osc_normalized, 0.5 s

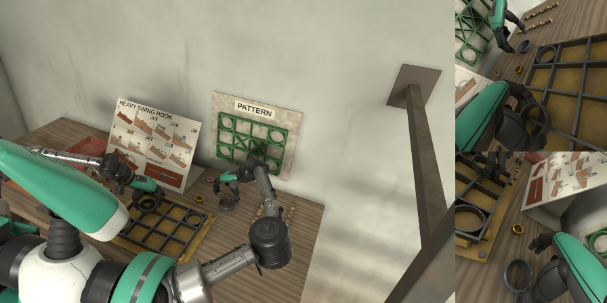R 625 -252 51, 0 0 -100, 41 91 0, 80, tips 15 -1 124, 24 94 125, 6 94 125, -10 40 66, -21 39 60. L 492 8 48, 0 0 -100, -58 81 0, 56, tips 15 -9 124, 24 -79 125, 6 -81 125, -10 -40 63, -21 -39 57. Base. Camera -197 -429 851, 80 18 -57, 26 -96 6

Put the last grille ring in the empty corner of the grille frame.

[0.000, 0.000, 0.000, 0.000, 0.000, 0.000, -0.66, 0.000, 0.000, 0.000, 0.000, 0.000, 0.000, 0.000, 0.000, 0.000, 0.000, 0.000, 0.000, 0.000, 0.000, 0.000, 0.165, 0.119, 0.160, 0.052, -0.143, 0.001, 0.16, 0.000, -0.011, -0.007, 0.000, 0.017, -0.002, 0.002, 0.012, -0.002, 0.001, 0.001, -0.029, 0.001, -0.002, -0.024, 0.000, 0.000, 0.000]
